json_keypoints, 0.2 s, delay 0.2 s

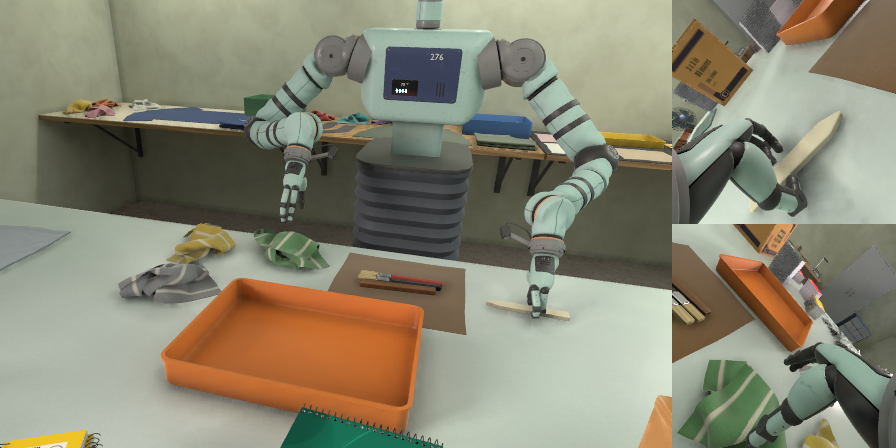R 373 -240 118, 0 -1 -100, 100 0 0, 81, tips 13 -10 103, 18 89 104, 3 90 105. L 466 285 3, 0 0 -100, -100 3 0, 21, tips 13 -16 90, 14 -63 91, 5 -37 63. Base. Camera 1283 77 470, -90 -22 -37, -25 97 3
{"right": {"points": [372.9, -239.5, 237.5, 322.8, -240.4, 117.4, 423.4, -240.2, 117.6], "thumb": [12.7, -10.5, 103.3], "index": [17.8, 89.2, 104.2], "middle": [3.4, 89.7, 105.2]}, "left": {"points": [466.0, 284.0, 122.6, 445.1, 285.3, 2.6, 486.4, 283.8, 2.5], "thumb": [13.3, -15.9, 90.4], "index": [13.6, -62.7, 91.2], "middle": [5.4, -37.0, 62.7]}, "base": [0.0, 0.0, 0.000]}

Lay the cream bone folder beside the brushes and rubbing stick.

{"right": {"points": [372.8, -239.4, 237.5, 322.8, -240.3, 117.5, 423.4, -240.1, 117.6], "thumb": [12.6, -10.3, 103.3], "index": [17.8, 89.0, 104.3], "middle": [3.4, 89.6, 105.3]}, "left": {"points": [466.4, 283.4, 119.9, 445.5, 284.7, 0.0, 487.0, 283.3, -0.1], "thumb": [13.8, -15.9, 90.1], "index": [13.1, -62.7, 91.0], "middle": [5.6, -37.0, 62.1]}, "base": [0.1, 0.1, 0.001]}
